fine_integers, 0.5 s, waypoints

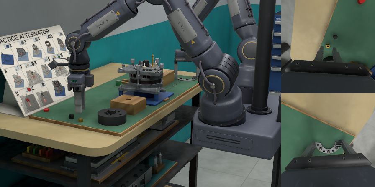R 386 -337 24, 0 0 -100, -87 -48 0, 86. L 479 371 62, 0 0 -100, 31 -95 0, 30. Base. Camera -387 1596 547, 44 -85 -28, -89 -46 1
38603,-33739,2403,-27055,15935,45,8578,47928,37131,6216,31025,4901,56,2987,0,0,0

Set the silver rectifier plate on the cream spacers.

38813,-31911,8886,-27603,15016,20,7615,47928,37133,6216,31023,4899,56,2988,2,4,2
